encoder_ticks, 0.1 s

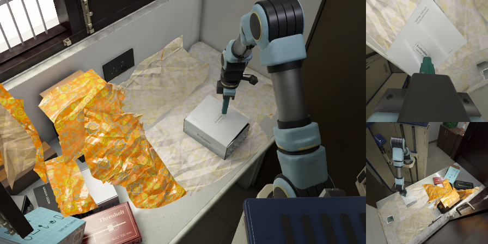R joints 71 37 -8 113 10 31 -81, 269 -601 128, 0 1 -100, -8 -100 -1, 0. Torso joints 740. Camera 494 278 1123, -5 -64 -77, -100 4 4
2855,2467,1959,3337,2158,2398,1125,0,740

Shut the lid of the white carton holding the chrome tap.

2858,2474,1961,3337,2160,2391,1123,0,740
